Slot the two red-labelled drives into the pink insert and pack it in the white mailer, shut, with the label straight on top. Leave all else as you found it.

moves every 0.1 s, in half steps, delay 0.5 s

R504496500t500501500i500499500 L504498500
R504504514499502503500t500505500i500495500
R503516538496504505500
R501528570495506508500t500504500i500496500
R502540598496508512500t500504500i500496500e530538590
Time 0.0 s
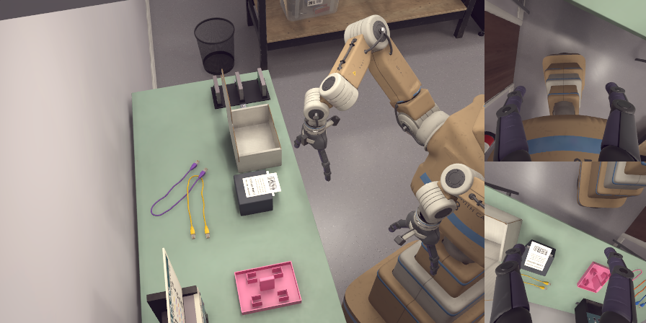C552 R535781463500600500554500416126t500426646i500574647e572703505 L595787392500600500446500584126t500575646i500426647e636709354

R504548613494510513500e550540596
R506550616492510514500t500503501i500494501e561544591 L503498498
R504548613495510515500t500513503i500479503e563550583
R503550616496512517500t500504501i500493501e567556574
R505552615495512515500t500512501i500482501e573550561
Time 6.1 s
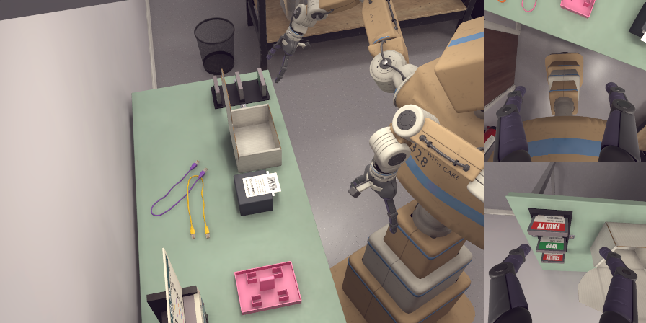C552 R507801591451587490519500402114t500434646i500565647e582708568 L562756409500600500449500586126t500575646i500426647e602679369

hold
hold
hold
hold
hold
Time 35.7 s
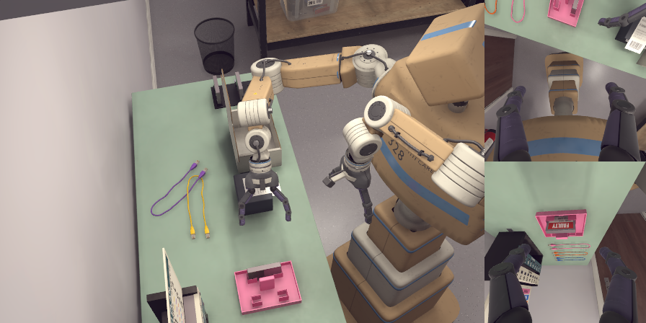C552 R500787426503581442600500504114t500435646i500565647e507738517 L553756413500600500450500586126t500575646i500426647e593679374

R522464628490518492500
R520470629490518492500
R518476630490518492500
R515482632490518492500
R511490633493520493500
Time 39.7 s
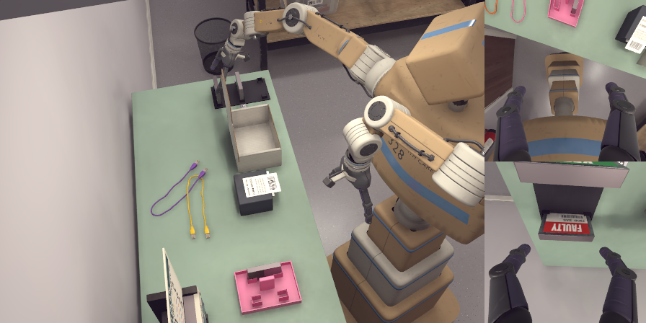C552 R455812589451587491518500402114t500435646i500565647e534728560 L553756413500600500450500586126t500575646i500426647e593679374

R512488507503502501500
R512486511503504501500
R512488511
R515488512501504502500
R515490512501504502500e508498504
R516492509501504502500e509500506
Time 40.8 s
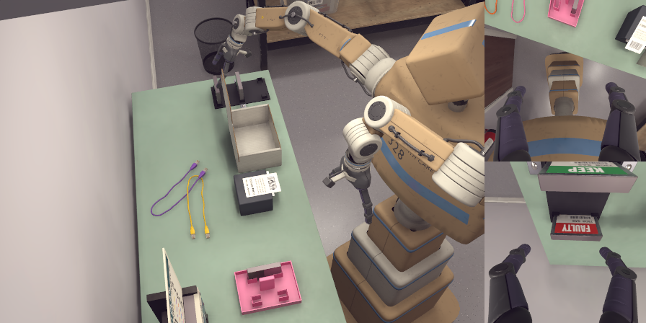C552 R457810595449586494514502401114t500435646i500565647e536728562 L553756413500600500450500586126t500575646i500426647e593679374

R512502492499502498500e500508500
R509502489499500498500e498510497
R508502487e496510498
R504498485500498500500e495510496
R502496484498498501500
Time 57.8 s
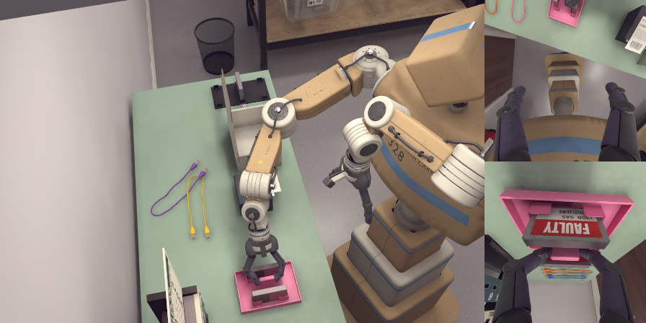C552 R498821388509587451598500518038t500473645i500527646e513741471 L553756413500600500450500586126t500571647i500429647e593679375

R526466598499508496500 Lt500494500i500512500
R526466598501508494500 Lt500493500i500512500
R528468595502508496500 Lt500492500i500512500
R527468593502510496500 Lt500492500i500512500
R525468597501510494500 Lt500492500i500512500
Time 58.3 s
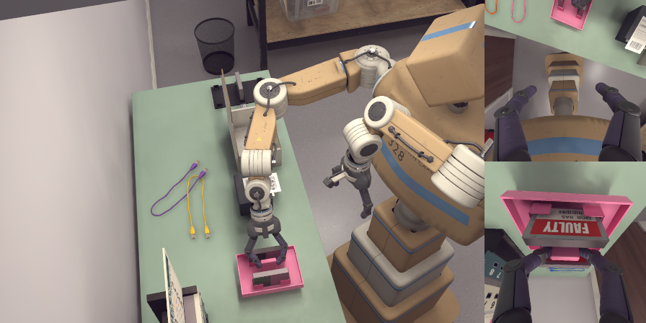C552 R501807400507587451599499514038t500473645i500527646e506733487 L554756413500600500450500586092t500557646i500448647e593679374

R523470598501510494500 Lt500492500i500512500
R522472596502510496500 Lt500492500i500512500
R521472599502510496500 Lt500489500i500512500
R520472600502510496500 Lt500488500i500505500
R520472600501510494500 Lt500488500i500506500
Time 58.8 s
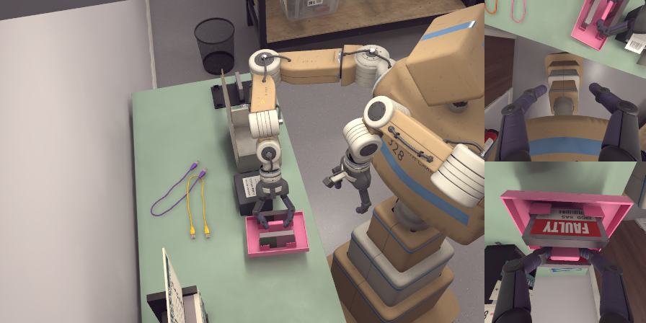C552 R507799426506587451600496504038t500473645i500527646e506731514 L553756413500600500450500586063t500545646i500466647e593679374

R519472599504510495500 Lt500488500
R517472600504512495500 Lt500497499i500506498
R515476601502512496500 Lt500489496i500519493
R514476602502512496500 Lt500496499i500505499
R513476600502512496500 Lt500488497i500513495
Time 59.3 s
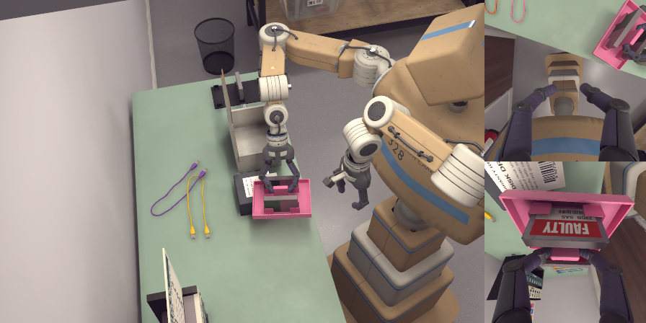C552 R512793453503587451600493495038t500473645i500527646e515728540 L553756413500600500450500586033t500529646i500479647e593679374

R513476598502512496500 Lt500501502i500490503
R511478599504514495500 Li500490503
R508478601504516495500
R508478601502516496500
R507480602502516496500e585478525
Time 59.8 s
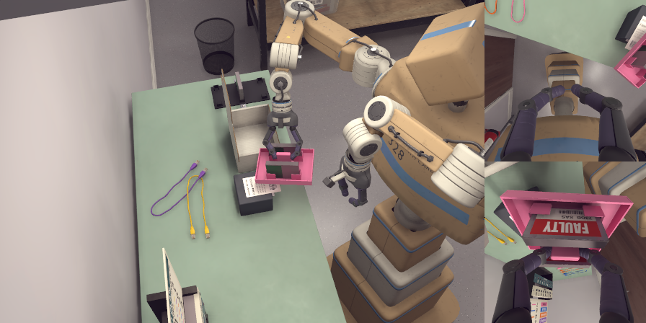C552 R515788480500588452598490483038t500473645i500527646e536726562 L553756413500600500450500587008t500516644i500492643e593679374

R505480603504518495500e580452518
R505480603505518497500e572438507
R501480601506520498500e559440498
R498482603506522498500e552440494
R495482600504526499500e537454490
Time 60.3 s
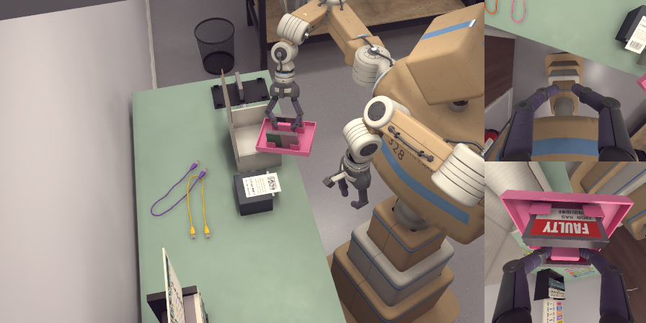C552 R517784506497589454594487470038t500473645i500527646e560724573 L553756413500600500450500587019t500519646i500482646e593679374

R492484598504530499500
R487486591507538500500
R481488576509544503500
R475492541509548506500
R472498505507548507500
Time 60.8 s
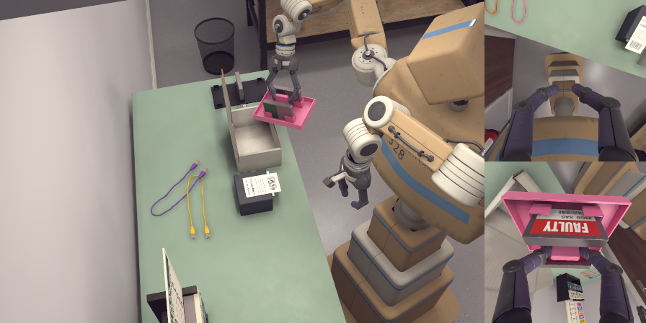C552 R516780534491591459586487451038t500473645i500527646e577709572 L553756413500600500450500586020t500519646i500482646e593679374

R468504466505548511500
R466510439505546514500
R465518420503546515500
R465526413500542514500
R464532415499536513500
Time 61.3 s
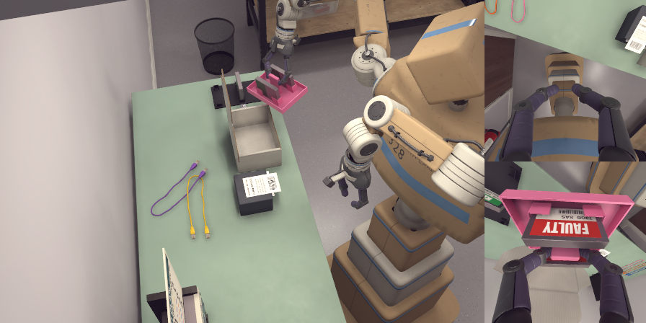C552 R509779549474592471561493421038t500473645i500527646e582709572 L554756413500600500450500586020t500519646i500482646e593679374

R463536428498530511500
R462532451497520507500
R467524476499510503500
R481512494
hold
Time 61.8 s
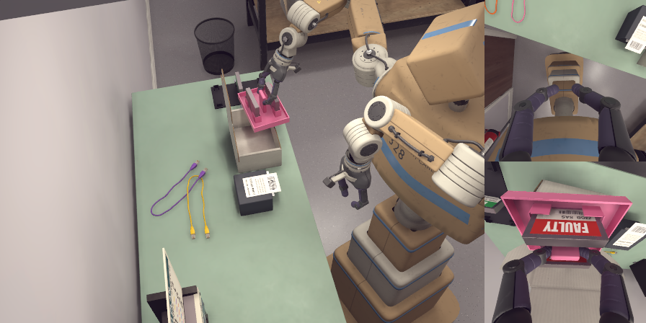C552 R498786530455588488526500404038t500473645i500527646e570714573 L553756413500600500450500586020t500519646i500482646e593679374

hold
hold
hold
hold
R503494498 L506498498
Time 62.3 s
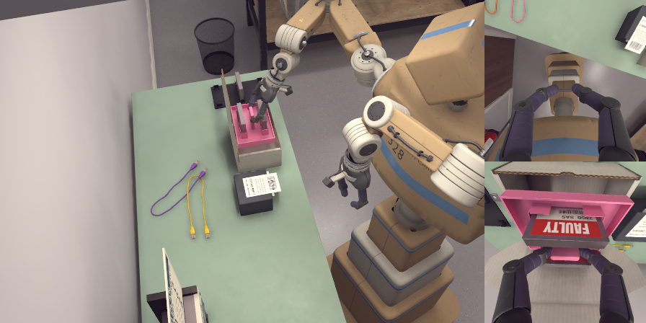C552 R491793524451587492517500401038t500473645i500527646e556718571 L553756413500600500450500586020t500519646i500482646e593679374

R502494496 L508496497
hold
R503492498
hold
hold
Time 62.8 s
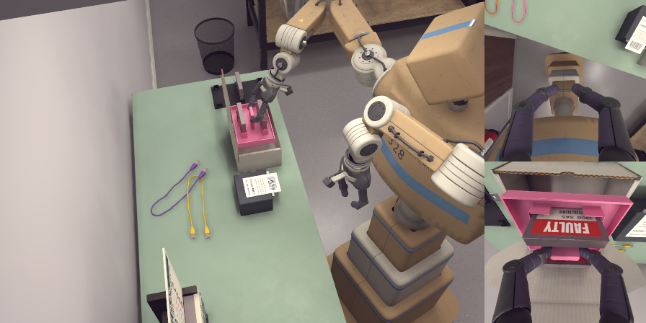C552 R491793524451587492517500401038t500473645i500527646e556718571 L554756413500600500450500586020t500519646i500482646e593679374

R506512501
R504532502498498501500e504510502
R504550502
R503556501
R504562499
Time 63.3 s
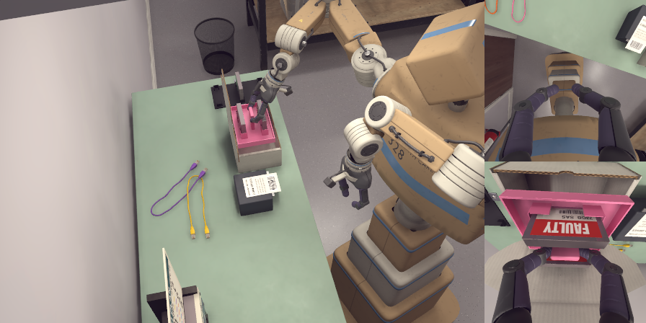C552 R491793523451587492517500401038t500473645i500527646e556718571 L554756413500600500450500586020t500519646i500482646e593679373

R504560499
R507558500501500502500
R506550501 L504498499
R504538499
R504524499
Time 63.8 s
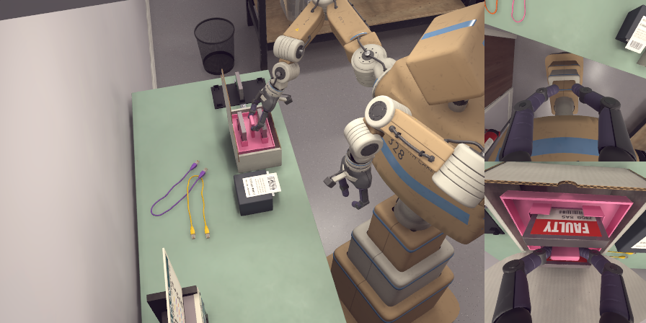C552 R490807524451587491518499402038t500473645i500527646e554721570 L554756413500600500450500586020t500519646i500482646e593679373

R504508499
hold
hold
hold
R502498499t500518494i500473490
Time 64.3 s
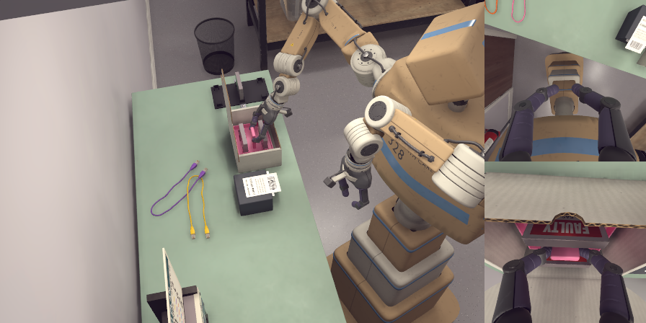C552 R491821524450586491518500402038t500473645i500527646e548724569 L554756413500600500450500586020t500519646i500482646e593679373

Rt500506499i500490498
Rt500499500i500501500
Rt500497500i500503500
Rt500496500i500505500
Rt500494500i500507500
Ri500505500
hold
R504492499
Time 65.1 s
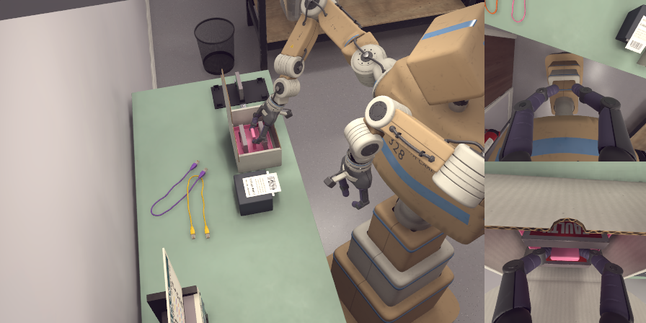C552 R491821524450586491518500402041t500471646i500528646e548724568 L554756413500600500450500586020t500519646i500482646e593679373

R504476499
R502456499
R503434498
R502422499e528488510
R503432501
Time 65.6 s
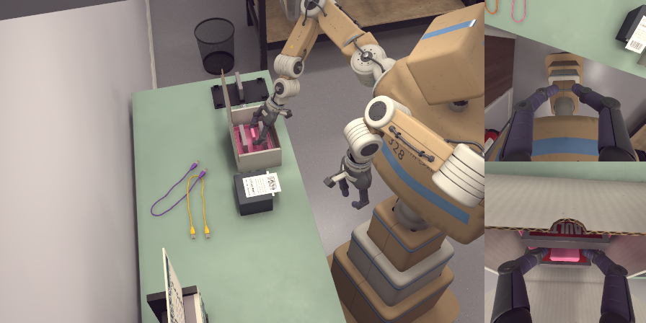C552 R491821524451586491518500402053t500465646i500535646e548724569 L554756413500600500450500586020t500519646i500482646e593679373

R503448501
R502472499
hold
hold
hold
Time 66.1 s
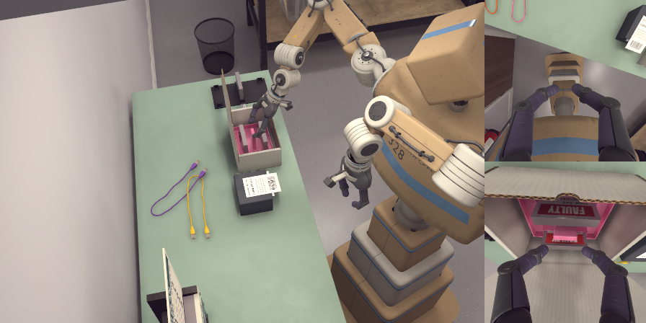C552 R491807524450586491518500402054t500465646i500535646e555721571 L554756413500600500450500586020t500519646i500482646e593679373

hold
B499497499
B498491496
B497485493
B496480490
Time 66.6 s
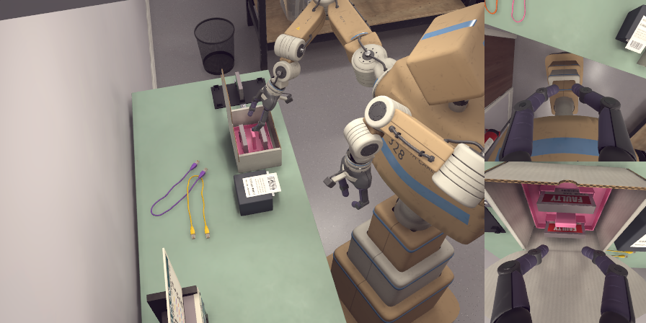C552 R491803524451586491518500402054t500465646i500535646e556720571 L554756413500600500450500586020t500519646i500482646e593679374

B495473487
B494467484
B493463481
B492459480
B491455478
